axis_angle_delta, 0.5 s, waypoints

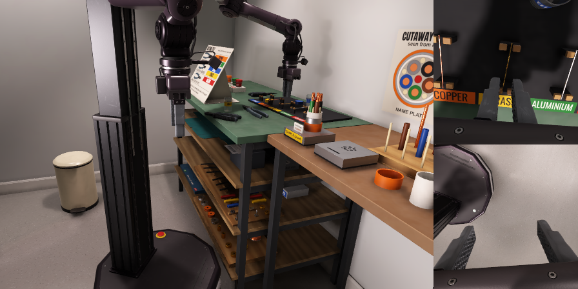R 224 -285 981, 0 0 -100, 49 -87 0, 75. L 442 505 925, 0 0 -100, 63 -77 0, 14. Base. Camera 484 -910 1187, -24 91 -35, 97 26 2

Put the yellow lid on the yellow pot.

right position: 0.0 0.0 0.0
left position: 0.0 -0.1 3.7; rotation: -0.81 0.19 0.55 0.1
base: 0.0 0.0 0.0
